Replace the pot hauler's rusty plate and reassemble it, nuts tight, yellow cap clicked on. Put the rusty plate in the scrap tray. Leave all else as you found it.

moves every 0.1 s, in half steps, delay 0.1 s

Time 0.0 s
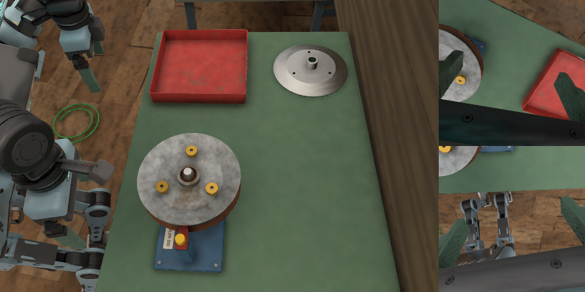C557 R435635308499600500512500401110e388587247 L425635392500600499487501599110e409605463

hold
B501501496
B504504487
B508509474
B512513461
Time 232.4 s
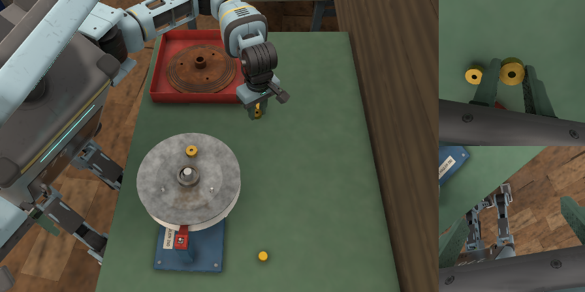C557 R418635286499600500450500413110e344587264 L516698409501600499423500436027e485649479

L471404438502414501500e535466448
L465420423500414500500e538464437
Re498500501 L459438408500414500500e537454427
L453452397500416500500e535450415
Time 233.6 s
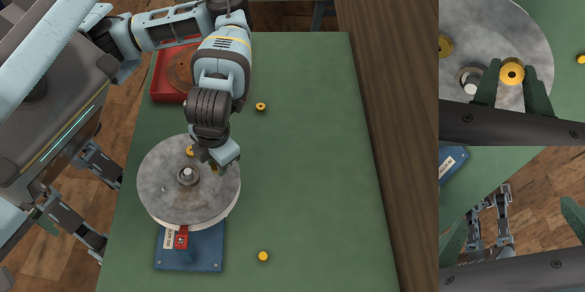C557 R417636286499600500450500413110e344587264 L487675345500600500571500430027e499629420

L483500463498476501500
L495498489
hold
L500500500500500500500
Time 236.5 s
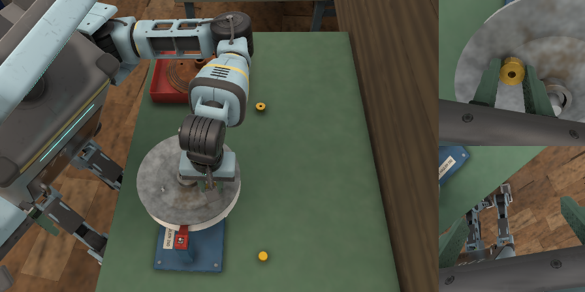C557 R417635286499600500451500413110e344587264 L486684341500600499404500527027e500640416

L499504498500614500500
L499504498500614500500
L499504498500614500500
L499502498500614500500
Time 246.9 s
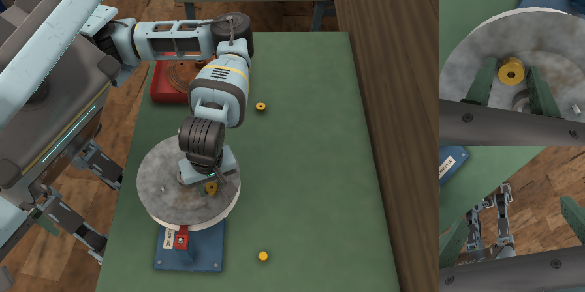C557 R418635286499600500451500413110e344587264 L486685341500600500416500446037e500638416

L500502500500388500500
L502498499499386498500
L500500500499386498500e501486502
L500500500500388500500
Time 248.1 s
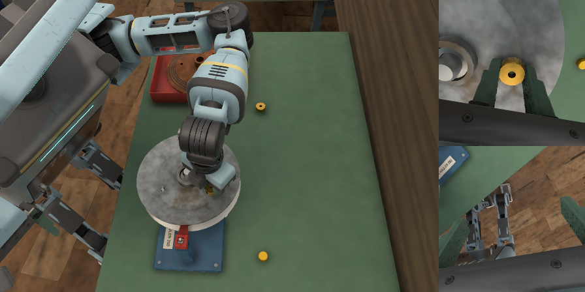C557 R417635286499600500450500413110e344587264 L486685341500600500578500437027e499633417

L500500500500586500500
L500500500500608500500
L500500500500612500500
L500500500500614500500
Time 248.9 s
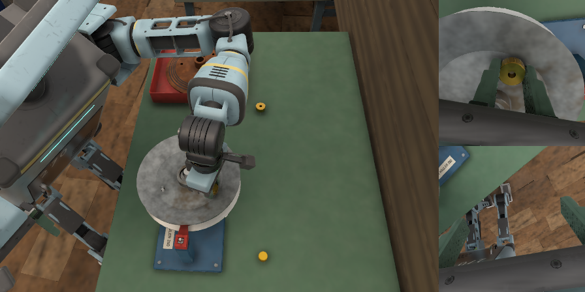C557 R417635286499600500450500413110e344587264 L486685341500600499445500416027e500638417

L500500500500614500500
L500500500502612499500
L500500500502612499500
L500500500500614500500e500500500
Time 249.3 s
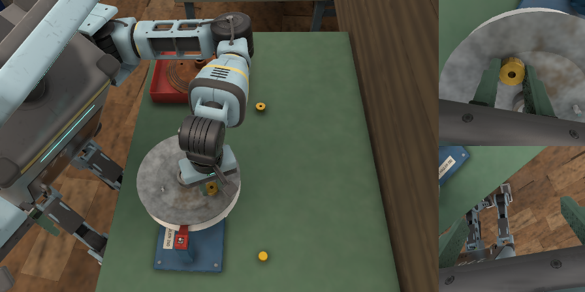C557 R418635286499600500451500413110e344587264 L486685341500600499401500486027e500641416

L500500500500614500500
L500500500502612499500
L499500498500612500500
L499500498500614500500
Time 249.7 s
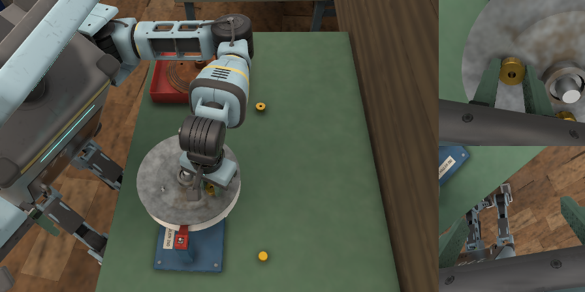C557 R418635286499600500451500413110e344587264 L486685341500600499424500565027e500642416

L499500498500614500500
L499500498500612500500
L499500498500612500500
L499500498500614500500e500500500
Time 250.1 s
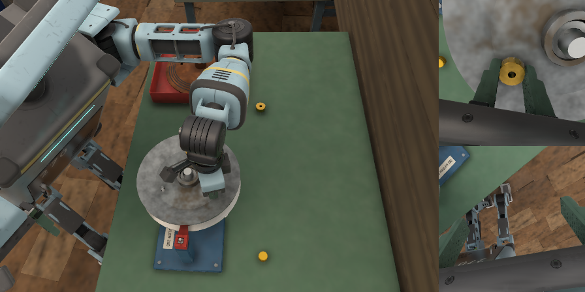C557 R418635286499600500451500413110e344587264 L486685341499600500498500600027e500644416

L499500498500614500500
L499500498500612500500
L499500498500612500500
L499500498500614500500
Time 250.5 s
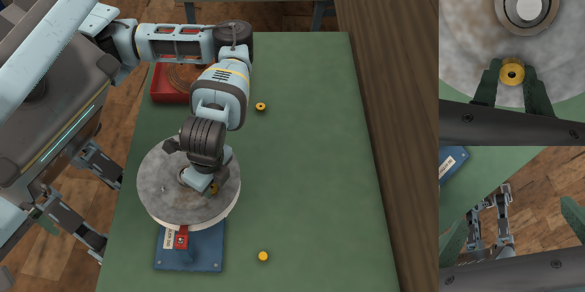C557 R418635286499600500451500413110e344587264 L486685341499600500573500568027e500645415

L499500498500608500500
L499500498500570500500
L499500498500528500500
hold
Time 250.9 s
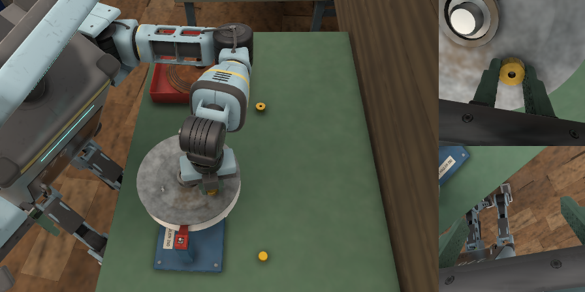C557 R418635286499600500451500413110e344587264 L486685341500600500599500512027e500646415

hold
L499500498500498500510
hold
hold
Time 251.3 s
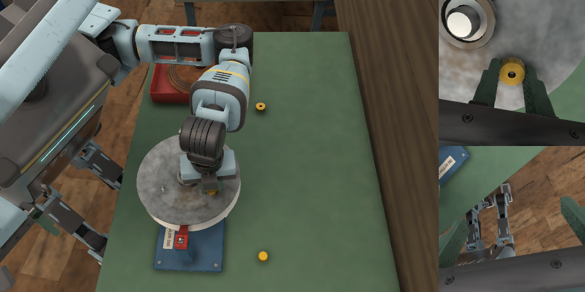C557 R418635286499600500450500413110e344587264 L486685341500600500599500511037e500646415

hold
L501500502500494500500
L500500500500458500500e501490502
L500500500500414500500
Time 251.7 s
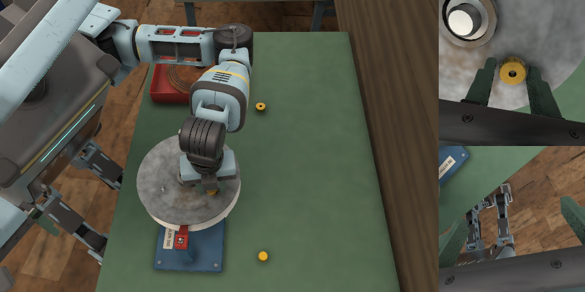C557 R418635286499600500450500413110e344588264 L486685341500600500599500517037e500645415

L500498500500392500500
L500498500499388498500
L500500500500388500500
L500500500498388501500
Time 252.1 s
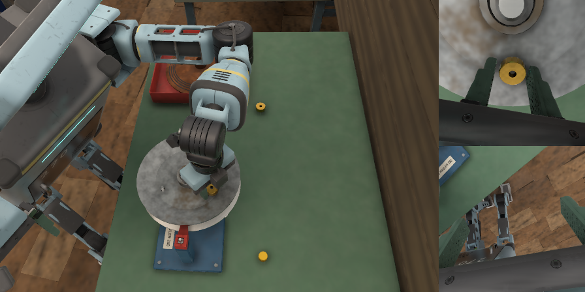C557 R418635286499600500451500413110e344588264 L486685341500600500558500582037e500644415

L500500500500386500500e500488506
L500500500500386500500
L500500500500388500500
L498504501500388500500
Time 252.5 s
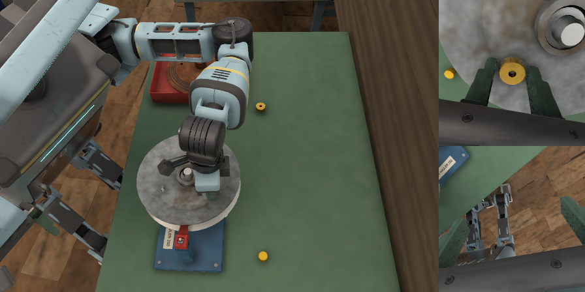C557 R417635286499600500451500413110e344587264 L486685341500600499477501597037e500642416

L500500500500388500500
L500500500500388500500
L500500500500386500500e499486504
L500500500500386500500
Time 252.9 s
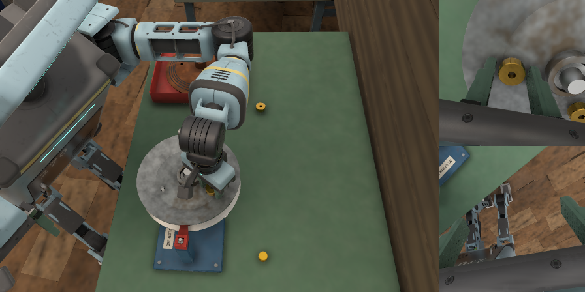C557 R417635286499600500451500413110e344587264 L486685341500600500412500547037e500641416

L500498500499388498500
L500502500500388500500
L500500500498388501500
L500500500500386500500e499486504
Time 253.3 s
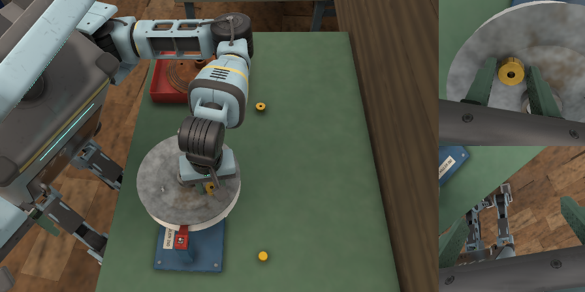C557 R417636286499600500451500413110e344587264 L486685341500600500406500466037e500640416

L500498500500386500500
L500500500500388500500
L501500502500388500500
L501500502500386500500
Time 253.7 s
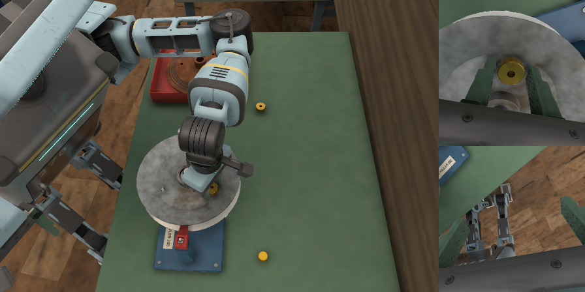C557 R417636286499600500451500413110e344586264 L485685341500600500464500407037e500637417

L500500500500386500500e499486498
L500500500500388500500
L500498500500388500500
L500500500500392500463
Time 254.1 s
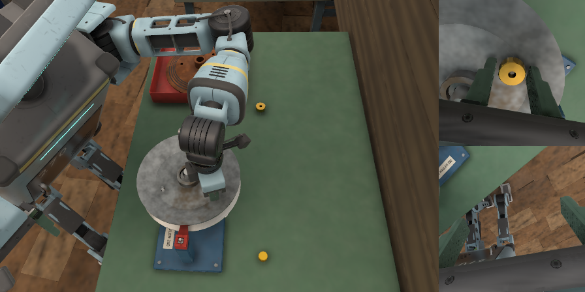C557 R417635286499600500450500413110e344587264 L486685341500600499546499411037e499635417

L500502500500430500500
L500500500500474500500
hold
L500500500500504500500
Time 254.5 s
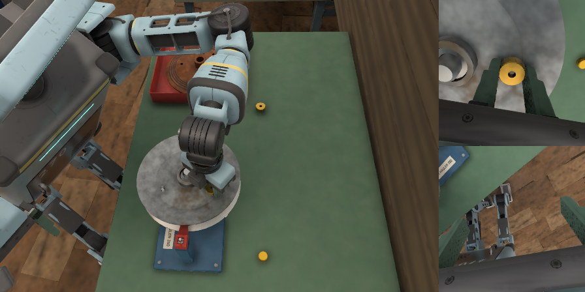C557 R418635286499600500450500413110e344587264 L486685341500600500578500438027e499634417

L500500500500542500500
L500500500500586500500e500504500
L500500500500608500500
L500500500502612499500
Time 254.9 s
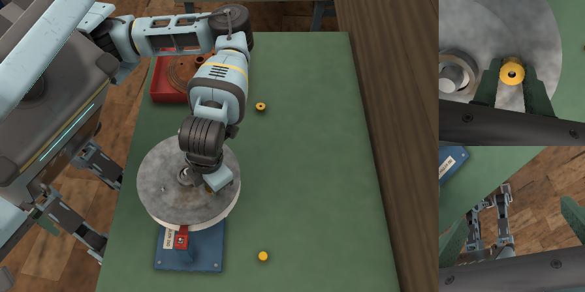C557 R418636286499600500450500413110e344587264 L486685341500600499546499411027e500635417

L500500500502614499500
L500500500502614499500
L500500500502614499500e501502498
L500500500502612499500
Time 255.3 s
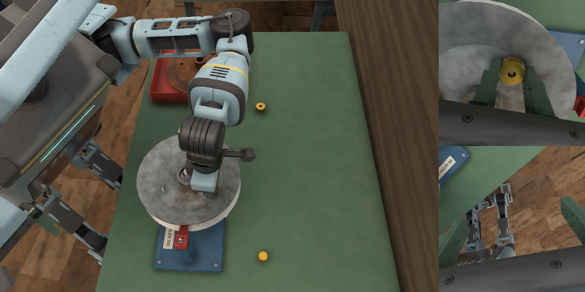C557 R418635286499600500451500413110e344588264 L486685341500600499463499407027e500638417

L500500500502612499500
L500500500502614499500
L499500498502614499500
L499500498500612500500
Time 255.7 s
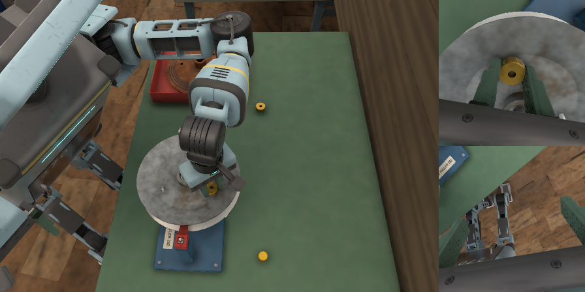C557 R418635286499600500451500413110e344588264 L486685341500600499406499466027e500640416

L499500498499612498500e500502500
L499500498499614498500
L499500498499614498500
L499500498499612498500
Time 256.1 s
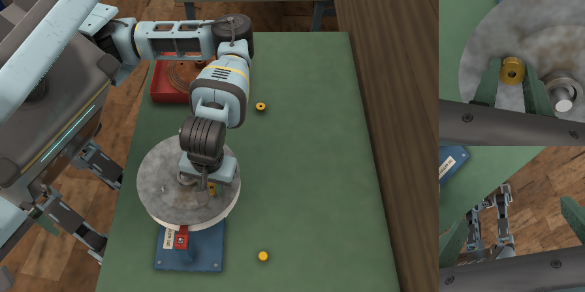C557 R418635286499600500451500413110e344587264 L486685341500600499412500548027e500641416

L499500498499612498500
L499500498499614498500
L499500498500614500500
L498500499500614500500e500500500
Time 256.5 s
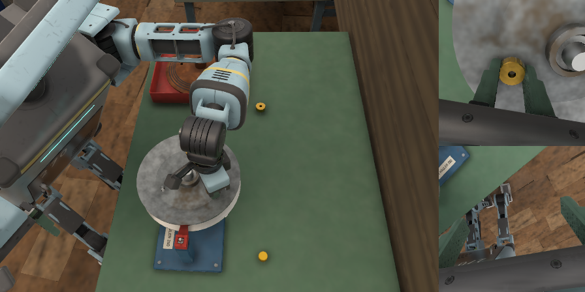C557 R418635286499600500450500413110e344587264 L486685341499600500477500597027e500644416

L498500499500612500500
L498500499500612500500
L498500499500614500500
L498500499500614500500
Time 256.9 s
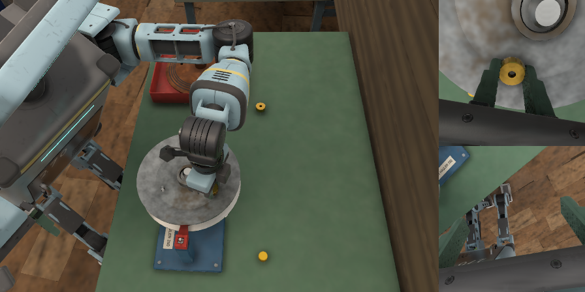C557 R418635286499600500450500413110e344587264 L486685341500600500557500582027e500644415

L498500499500614500500
L498500499500608500500
L498500499500570500500
L498500499500528500500
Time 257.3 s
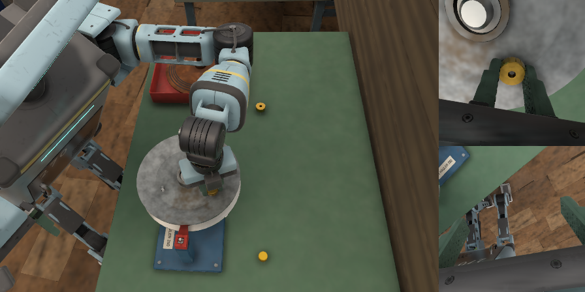C557 R418635286499600500451500413110e344587264 L486686341500600500599500516027e500646415

hold
hold
L498500499500498500510
hold
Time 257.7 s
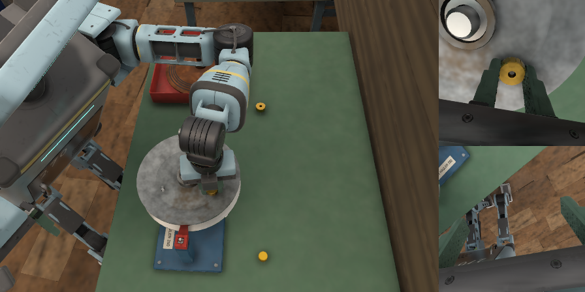C557 R418635286499600500451500413110e344587264 L486686341500600500599500511029e500646415

L500500500
hold
L502500501500494500500
L500500500500458500500e501494502
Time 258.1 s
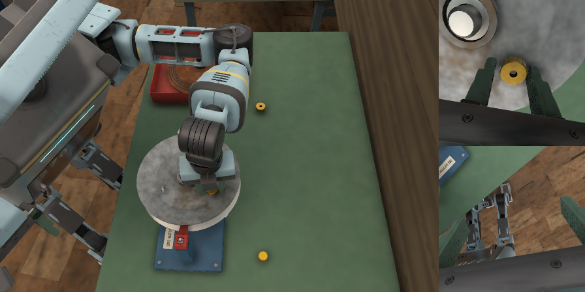C557 R418635286499600500450500413110e344587264 L485686341500600500599500512037e500646415

L500500500500414500500
L500498500500390500500
L500498500498386501500e500488506
L500500500498386501500
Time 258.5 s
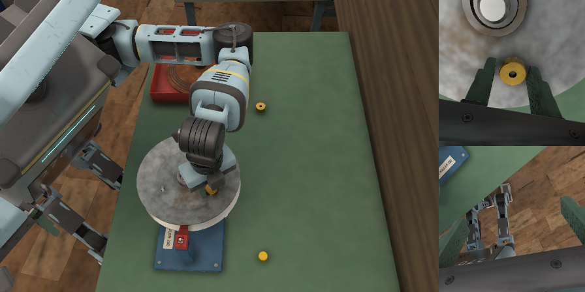C557 R417635286499600500451500413110e344587264 L486685341500600500573500569037e500644415

L500502500500386500500
L500502500500386500500
L500500500500386500500
L500500500500386500500
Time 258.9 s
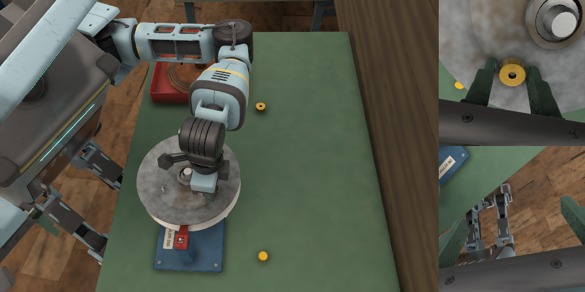C557 R418636286499600500451500413110e344587264 L486685341500600500496500600037e500643416

L500500500500386500500e500490500
L500498500500386500500
L500500500500384500500
L500498500498384499500
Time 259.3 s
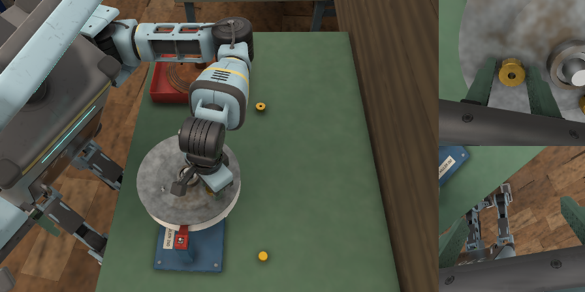C557 R417636286499600500450500413110e344588264 L486685341500600500422500563037e500642416

L500502500500386500500e499488504
L500500500500386500500
L500500500500386500500
L500502500500386500500
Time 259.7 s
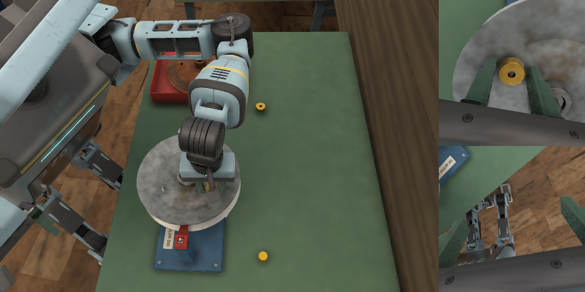C557 R418635286499600500451500413110e344587264 L485685341500600500402500481037e500640416

L500500500500386500500
L500500500500386500500e499484502
L501500502500386500500
L500498500500386500500
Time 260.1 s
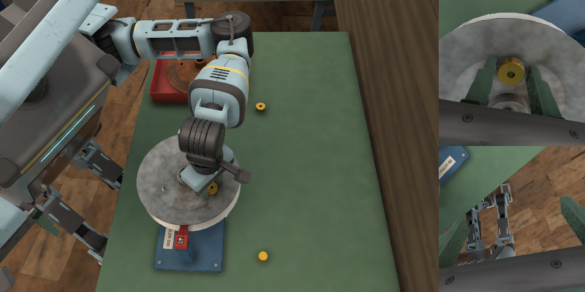C557 R418635286499600500450500413110e344587264 L486685341500600500449500414037e500637416

L500500500500390500463
L500500500500428500500
L500500500500474500500
L500500500500496500500
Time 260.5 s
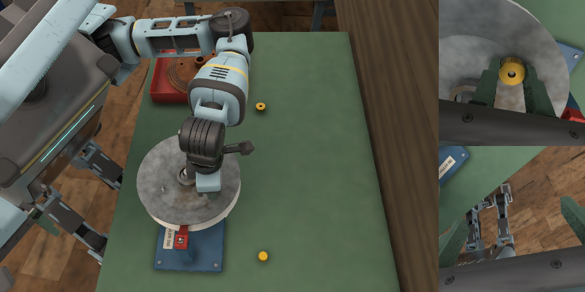C557 R418635286499600500451500413110e344587264 L486685341500600500511500401027e500636416

L500500500500506500500
L500500500500542500500
L500500500500586500500
L500500500500608500500
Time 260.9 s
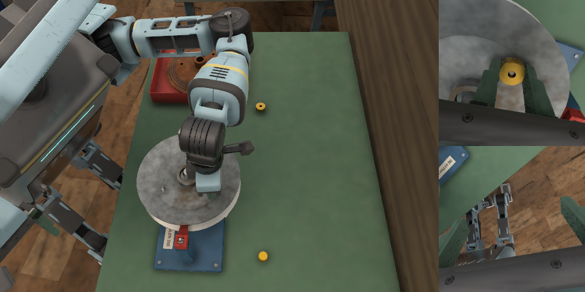C557 R417635286499600500451500413110e344587264 L486685341500600500489500401027e500638416

L500500500500612500500
L500500500500614500500e501502502
L499500498500614500500
L499500498500614500500
